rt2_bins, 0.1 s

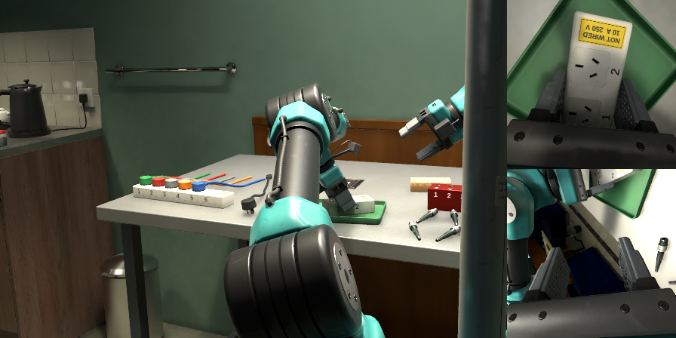R 676 -263 189, 33 74 -58, -7 -60 -80, 59. L 796 -133 34, 0 -50 -87, -100 0 0, 55. Camera -633 386 448, 96 -20 -21, -21 -98 -4

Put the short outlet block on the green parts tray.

0 128 128 128 128 128 128 96 128 128 128 129 128 128 53
